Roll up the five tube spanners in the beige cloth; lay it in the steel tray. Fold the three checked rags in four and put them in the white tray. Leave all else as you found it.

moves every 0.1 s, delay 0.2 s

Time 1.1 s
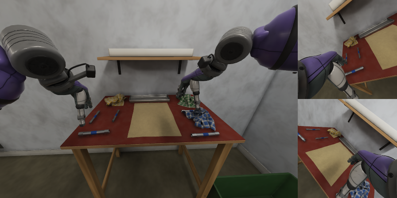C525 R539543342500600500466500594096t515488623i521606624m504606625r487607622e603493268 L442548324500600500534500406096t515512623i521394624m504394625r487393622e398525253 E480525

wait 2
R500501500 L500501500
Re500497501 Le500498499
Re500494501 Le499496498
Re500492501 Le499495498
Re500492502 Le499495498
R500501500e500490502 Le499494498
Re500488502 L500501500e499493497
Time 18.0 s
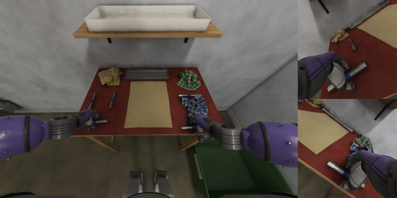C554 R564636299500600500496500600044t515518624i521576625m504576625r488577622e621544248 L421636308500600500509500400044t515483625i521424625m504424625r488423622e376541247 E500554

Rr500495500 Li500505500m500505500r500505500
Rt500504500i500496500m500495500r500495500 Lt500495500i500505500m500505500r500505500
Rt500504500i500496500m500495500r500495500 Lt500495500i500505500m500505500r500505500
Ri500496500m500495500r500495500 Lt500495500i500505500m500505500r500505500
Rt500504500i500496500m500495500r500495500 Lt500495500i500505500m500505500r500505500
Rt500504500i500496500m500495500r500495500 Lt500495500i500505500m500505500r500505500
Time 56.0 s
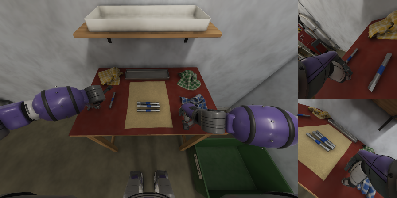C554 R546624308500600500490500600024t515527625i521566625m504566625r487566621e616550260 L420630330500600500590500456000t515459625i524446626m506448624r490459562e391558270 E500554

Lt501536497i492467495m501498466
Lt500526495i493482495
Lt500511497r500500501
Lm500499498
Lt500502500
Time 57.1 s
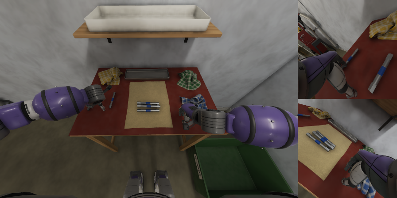C554 R546624308500600500490500600024t515527625i521566625m504566625r487566621e616550260 L419630331500600500591500458051t515498624i515408626m506456574r490460566e391558270 E500554

L494500506500495500500t501490489i501511483
L494500506500495500500t501488495i501509489
L494501505500495500500i501510496
L493500505500495500500t501495499i501507499
L493500506500495500500t501500500i501505500
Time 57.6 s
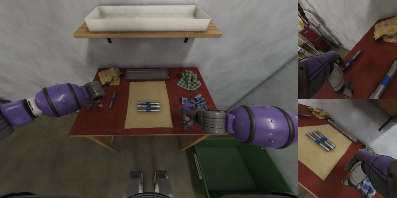C554 R546624308500600500490500600024t515527625i521566625m504566625r487566621e616550260 L416631334500600500594500465026t516481607i516423608m506456574r490460566e392558272 E500554

L493500506500495500500t500501500i500504500
L494500506500495500500
L494500506500495500500t500497500
L494500506500495500500t500500499
L494501505500496500500t500497499i500503499m500500499r500500499
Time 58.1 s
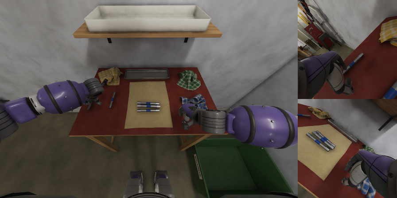C554 R546624308500600500490500600024t515527625i521566625m504566625r487566621e616550260 L413631337500600500597500474017t517477607i517432608m506456574r490460566e394558273 E500554

L493501505500496500500t500498500i500501500m500501500r500501500
L494501506500495500500t500499500i500502500m500500499r500501500
L494500506500495500500i500499500m500500501r500500501
L494500506500495500500t501499500
L493500505500495500500i500499500
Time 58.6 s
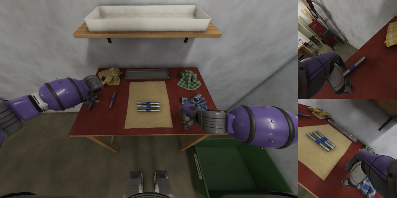C554 R546624308500600500490500600024t515527625i521566625m504566625r487566621e616550260 L409631340500600500598500483013t517474606i517434607m506457574r490460566e395559275 E500554

L493500506500495500500
L494500506500495501500
L494500506500496501500
L494500506500496500500
L493500506501495500500
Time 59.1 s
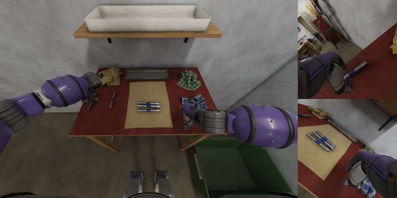C554 R546624308500600500490500600024t515527625i521566625m504566625r487566621e616550260 L406631343500600500600500492013t518473606i517433608m506457575r490460566e398560278 E500554

L494501505501495500500
L496501504500496500500
L497500503
hold
hold
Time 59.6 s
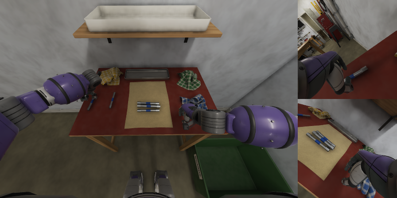C554 R546624308500600500490500600024t515527625i521566625m504566625r487566621e616550260 L403631346500600500600500500013t518473606i517433608m506457575r490460566e400560280 E500554

hold
L500502499
L500504499
L500507499
L500508499
L500509498
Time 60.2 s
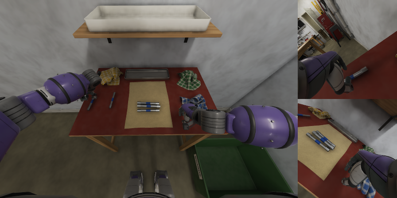C554 R546624308500600500490500600024t515527625i521566625m504566625r487566621e616550260 L403632346500600500600500500013t518473606i517433608m506457575r490460566e400560280 E500554

L499508498500501500500
L499508499
L499509499e501500501
L500510499
L500508500
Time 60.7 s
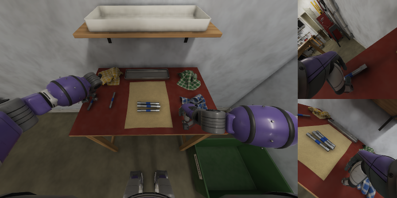C554 R546624308500600500490500600024t515527625i521566625m504566625r487566621e616550260 L402636345500600500600500499013t518473606i517433608m506457575r490460566e401562279 E500554

L500507500
L500505500
hold
L500501500
hold
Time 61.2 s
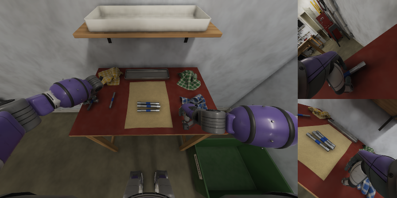C554 R546624308500600500490500600024t515527625i521566625m504566625r487566621e616550260 L402640345500600500600500499013t518473606i517433608m506457575r490460566e402563280 E500554

hold
L500501500
L500502500
hold
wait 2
Lt500495500i500505500
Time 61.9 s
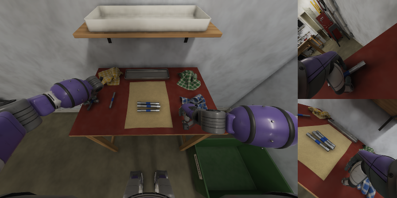C554 R546624308500600500490500600024t515527625i521566625m504566625r487566621e616550260 L402641345500600500600500499013t518473606i517433607m506457575r490460566e403563280 E500554

hold
hold
Li501505500
Lt500499500i501505500
Lt500499500i500502500
Lt500501499m500500499r500500499
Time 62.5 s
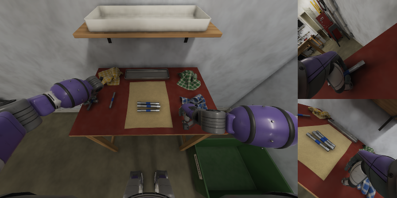C554 R546624308500600500490500600024t515527625i521566625m504566625r487566621e616550260 L402641345500600500600500499005t518468606i518439608m506457575r490460566e403563280 E500554

Lt500498498i500502498m500500497r500500497
hold
Lt501496499i501504499m500500497r500500497
Lm500500497r500500497
Lm500500497
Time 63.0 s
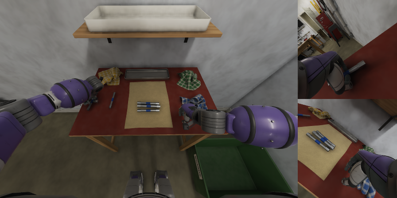C554 R546624308500600500490500600024t515527625i521566625m504566625r487566621e616550260 L402641345500600500600500499004t518468605i518440607m506456572r490460564e403563280 E500554

Lt500497499i500504499m500500497r500500497
Li500504498m500500497r500500497
hold
Lm500500497r500499498
hold
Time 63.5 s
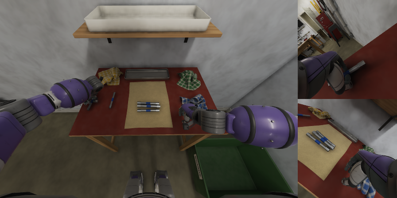C554 R546624308500600500490500600024t515527625i521566625m504566625r487566621e616550260 L402641345500600500600500499004t518467606i518440608m506456567r490460559e403563280 E500554

hold
Lm500499499r500499499
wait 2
L500497500
L500493500
L500490500
L500490500
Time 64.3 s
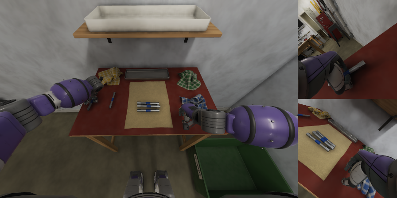C554 R546624308500600500490500600024t515527625i521566625m504566625r487566621e616550260 L402641345500600500600500499004t518467606i518441608m506455564r490458557e402563280 E500554

L500490500
L500491500
L500495500
L500498500
hold
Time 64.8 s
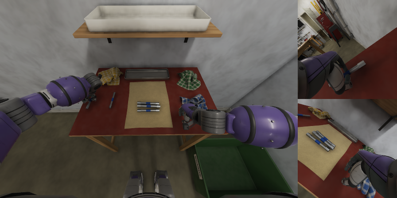C554 R546624308500600500490500600024t515527625i521566625m504566625r487566621e616550260 L402636345500600500600500499003t518467606i518441607m506455564r490458557e400561279 E500554

hold
L505500499500503500500
L511499498500506500500
L518499496500509500500
L522499494500512500500
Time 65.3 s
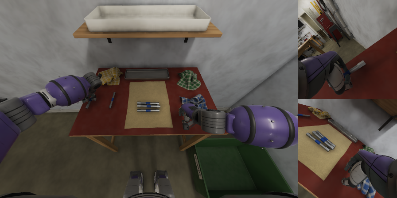C554 R546624308500600500490500600024t515527625i521566625m504566625r487566621e616550260 L403635345500600500600500498003t518467606i518441607m506455564r490458557e400561279 E500554

L524500494500513500500
L525500494500513500500
L526499495500513500500e499498500
L525499494500513500500
L525499495500513500500
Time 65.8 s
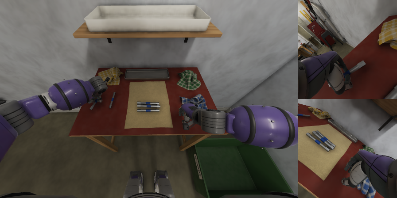C554 R546624308500600500490500600024t515527625i521566625m504566625r487566621e616550260 L414635342500600500597500477003t518467606i518441607m506455564r490458557e399562277 E500554

L525500494500513499500
L526499494500514499500
L525499494499513500500
L525499495500513500500
L525499495500513500500
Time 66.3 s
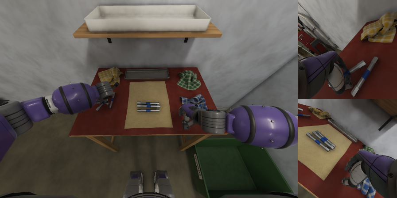C554 R546624308500600500490500600024t515527625i521566625m504566625r487566621e616550260 L427634339500600500589500455003t518467606i518441607m506455564r490458557e399562277 E500554

L523499495500513500500e502499503
L521499496500513500500
L521499497500514499500
L522499496500514499500
L521499496500513500500
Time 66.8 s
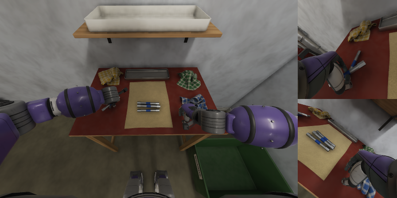C554 R546624308500600500490500600024t515527625i521566625m504566625r487566621e616550260 L440634336500600500576501435003t518467606i518441607m506455564r490458557e400562278 E500554

L521499496500513500500
L521499497500513500500
L521499497500513500500
L521499496500513500500e503498505
L520499496500513500500e503497505
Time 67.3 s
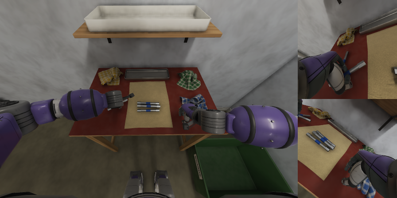C554 R546624308500600500490500600024t515527625i521566625m504566625r487566621e616550260 L451634334500600500558500418003t518467606i518441607m506455564r490458557e402563279 E500554

L521498497500513499500
L522499497500513499500
L526499497500512500500
L529499498500511500500
L531499499500510500500
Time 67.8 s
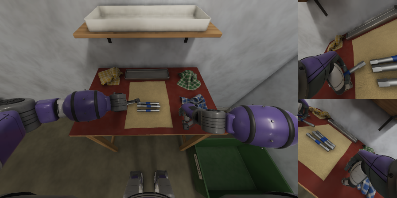C554 R546624308500600500490500600024t515527625i521566625m504566625r487566621e616550260 L462633333500600500537500407003t518467606i518441607m506455564r490458557e404563281 E500554

L532500500500510500500e517502512
L532500500500510500500e518501513
L532499500500511500500
L532500499500510500500
L532499499500510499500
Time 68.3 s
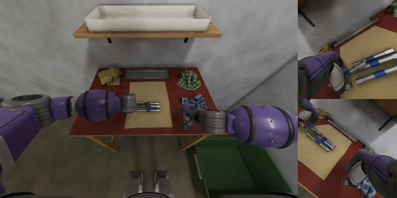C554 R546624308500600500490500600024t515527625i521566625m504566625r487566621e616550260 L476633332500600500520500402003t518467606i518441607m506455564r490458557e412565287 E500554

L532500499500510499500
L529502500500509500500e519501509
L521506500500506500500
L512508500500503500500
L504506499
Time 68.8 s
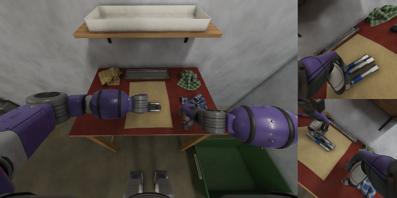C554 R546624308500600500490500600024t515527625i521566625m504566625r487566621e616550260 L494633331500600500501500400003t518467606i518441607m506455564r490458557e422567291 E500554

hold
hold
L500500500
L500501499t500499500i500501500
Lt500501500i500499500
Lt500502500
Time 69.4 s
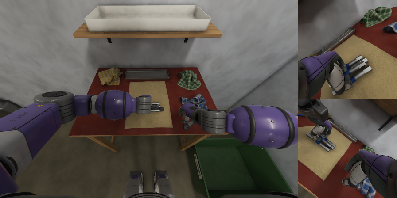C554 R546624308500600500490500600024t515527625i521566625m504566625r487566621e616550260 L498636331500600500498500400003t518467606i518441607m506455564r490458557e425568292 E500554

Lt500503500i500498499
Lt500504500i499494500m500501503r500501503
Lm500500506r500501505
Lm500500506r500501505
Lm500500506r500501505
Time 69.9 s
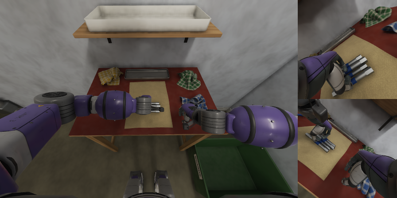C554 R546624308500600500490500600024t515527625i521566625m504566625r487566621e616550260 L498636331500600500498500400008t518470606i518438607m506456565r490458558e425568291 E500554

Lm500501504r500501504
L500499500
L498491500500499500500m500500502r500500502
L496484501500497500500
L489486503500492500500
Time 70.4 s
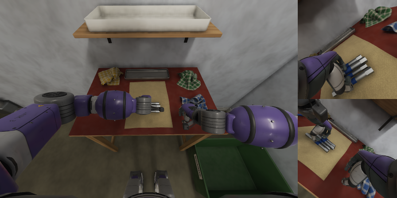C554 R546624308500600500490500600024t515527625i521566625m504566625r487566621e616550260 L498636331500600500498500400011t518472606i517434608m506457573r490460565e425568291 E500554

L482493505500486500500
L477498506500483500500e494499497
L475500506500483500500e494499498
L475500507500482500500
L476501507500482500500
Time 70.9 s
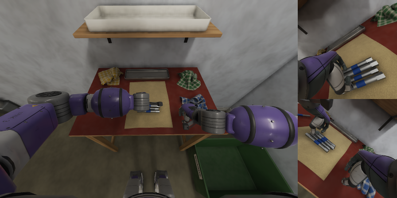C554 R546624308500600500490500600024t515527625i521566625m504566625r487566621e616550260 L491631333500600500515500401011t518472606i517434608m506457574r490460566e422567291 E500554

L476500508500483501500
L476502507500483501500
L476502506500482500500
L476501506500482500500
L476500507500482500500e498499499
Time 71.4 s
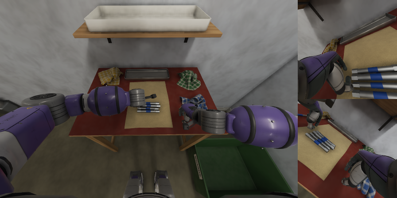C554 R546624308500600500490500600024t515527625i521566625m504566625r487566621e616550260 L478631337500600500546500411011t518472606i517434608m506457574r490460566e419568289 E500554

L476501507500483500500e498498500
L475501508500483501500
L475501507500482501500
L476501507500482500500
L476501507500482500500
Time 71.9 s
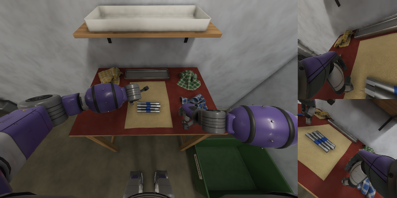C554 R546624308500600500490500600024t515527625i521566625m504566625r487566621e616550260 L465631340500600500571500430011t518472606i517434608m506456574r490460566e418568288 E500554

L476501507500483500500
L476500507500483500500
L476501507500482500500
L476501507500482501500e501497502
L476501506500482501500
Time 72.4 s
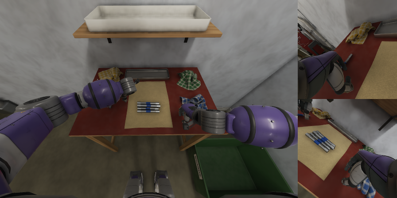C554 R546624308500600500490500600024t515527625i521566625m504566625r487566621e616550260 L453632344500600500590500456011t518472606i517434608m506456574r490460566e417569287 E500554

L476500507500483500500
L477503506500484500500
L478506506500485500500
L487513504500490500500
L495517502
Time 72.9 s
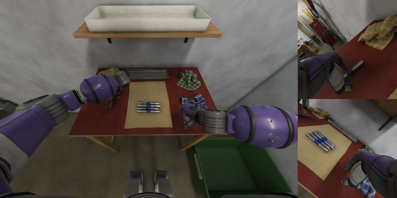C554 R546624308500600500490500600024t515527625i521566625m504566625r487566621e616550260 L440632348500600500599500486011t518472606i517434608m506456574r490460566e418568288 E500554

L499514500500499501500
L500508500
L500506501
L500506500
L500505500
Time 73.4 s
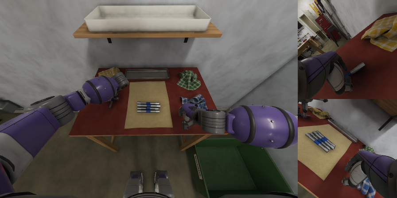C554 R546624308500600500490500600024t515527625i521566625m504566625r487566621e616550260 L436639349500600500600500496011t518472606i517434608m506456574r490460566e421570288 E500554

L500504500
hold
L500501500
hold
hold
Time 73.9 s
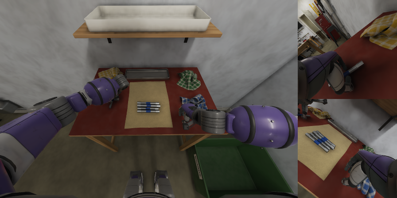C554 R546624308500600500490500600024t515527625i521566625m504566625r487566621e616550260 L436641349500600500600500496011t518472606i517434608m506456574r490460566e422571288 E500554

Lt500495500i501505500
L500501500
hold
Li500504500
Li500504500
Lt500503500i499500500
Lt500500499i500501499m500500498r500500498
Lt500498499i500502499m500500497r500500497
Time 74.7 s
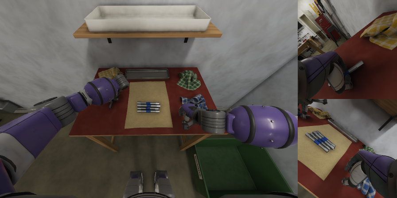C554 R546624308500600500490500600024t515527625i521566625m504566625r487566621e616550260 L436641349499600500600501496004t518467606i518440608m506456574r490460566e422571288 E500554

Li501504499m500500497
Lt500497499m500500497r500500497
Lt500497499m500500497r500500497
Li500503499m500500497
Lt500497499i500504499m500500497r500500497
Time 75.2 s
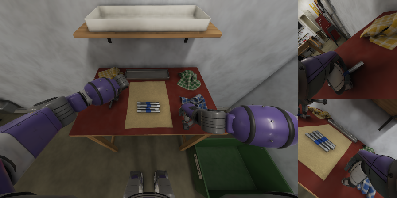C554 R546624308500600500490500600024t515527625i521566625m504566625r487566621e616550260 L436641349499600500600501496003t518467606i519441607m506456570r490460562e422571288 E500554

Lm500500497
Lm500500497r500499498
hold
hold
Lm500499499r500499499
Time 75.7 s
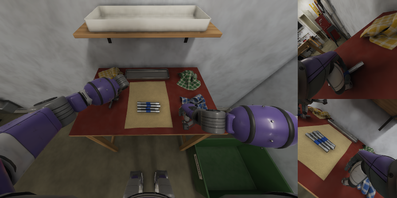C554 R546624308500600500490500600024t515527625i521566625m504566625r487566621e616550260 L436641349500600500600500496003t518467606i518441607m507456565r490459558e422571288 E500554

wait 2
L500497500
L500493500
L500490500
L500490500t501496499i501504499
L500490500
L500490500
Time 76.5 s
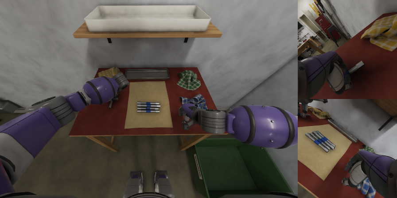C554 R546624308500600500490500600024t515527625i521566625m504566625r487566621e616550260 L436639349500600500600500496003t518466606i518442607m507455564r490458558e421570288 E500554

L502494500500502500500
L505497499500505500500e495496500
L508499497500509500500
L511499496500512500500
L512500495500513500500
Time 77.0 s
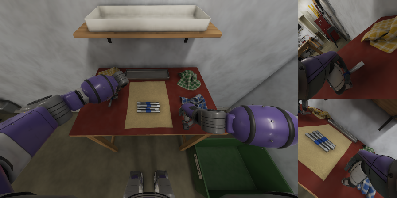C554 R546624308500600500490500600024t515527625i521566625m504566625r487566621e616550260 L437635348500600500600500492002t518466607i519442608m507455564r490458558e419569288 E500554

L512499495500513500500
L512499496500513499500
L512499496500513499500
L511499495500513500500
L511499495500513500500
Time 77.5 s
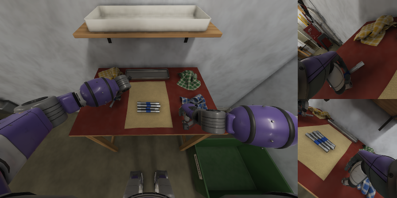C554 R546624308500600500490500600024t515527625i521566625m504566625r487566621e616550260 L443635346500600500595500470002t518466607i519442608m507455564r490458558e416569286 E500554

L512499496500513500500
L512499496500513500500t500496498i500505497
L511499496500512500500e496496500
L511499496500512500500
L512498496500513500500
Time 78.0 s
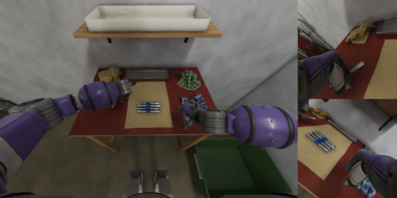C554 R546624308500600500490500600024t515527625i521566625m504566625r487566621e616550260 L450634344500600500586500448002t518466607i519442608m507455564r490458558e414569285 E500554

L513499495500513499500
L512499496500513500500
L511500496500513500500
L511499496500513500500
L512499495500513500500
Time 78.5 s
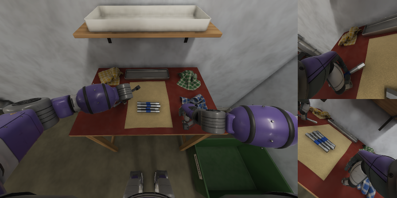C554 R546624308500600500490500600024t515527625i521566625m504566625r487566621e616550260 L455634342500600500573500432002t518466606i518443608m507455564r490458558e412567284 E500554

L515499495500513500500
L519499495500513500500e502497504
L523499496500512499500
L525499496500513499500
L525500495499513500500
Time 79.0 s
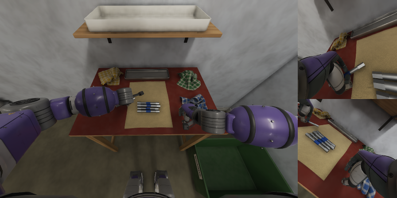C554 R546624308500600500490500600024t515527625i521566625m504566625r487566621e616550260 L463633339500600500553501415002t518466606i518443608m507455564r490458558e411566284 E500554

L525500494500513500500
L525499495500513500500
L525499495500513500500
L525499495500513500500e510498507
L526500495500513500500e510498507
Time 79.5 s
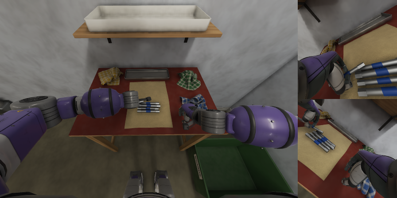C554 R546624308500600500490500600024t515527625i521566625m504566625r487566621e616550260 L476633336500600500532500405002t518466606i518443608m507455564r490458558e415567287 E500554

L525499495500512499500e510499506
L526500494500513499500
L524500495500512500500
L524502496500512500500
L518505498500508500500
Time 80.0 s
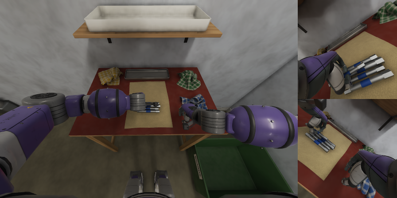C554 R546624308500600500490500600024t515527625i521566625m504566625r487566621e616550260 L489633334500600500509500400002t518466606i518443608m507455564r490458558e420567290 E500554

L512507499500504500500
L506506499
hold
hold
hold
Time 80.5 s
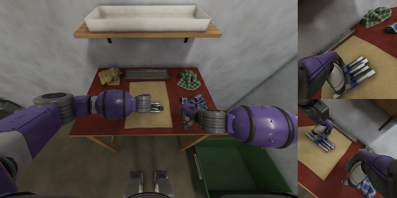C554 R546624308500600500490500600024t515527625i521566625m504566625r487566621e616550260 L498635332500600500497500400002t518466606i518443608m507455564r490458558e425569291 E500554

L500501501t500498499i500502499
L500502501t501500500i500501500
Lt500501500i500499500
Lt500502500i500498500
Lt500503500i500497500
Lt500503500i500497500
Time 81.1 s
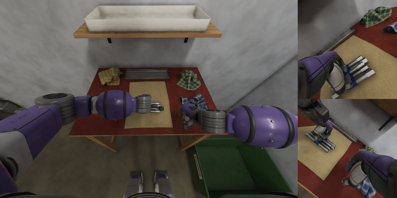C554 R546624308500600500490500600024t515527625i521566625m504566625r487566621e616550260 L498636333500600500497500400003t518467607i518442608m507455564r490458558e425569291 E500554

Lt499504500i499494500m500501504r500501504
Lt499502500m500501507r500501505
Lm500501507r500501506
Lm500500505r500501505
Lm500500503
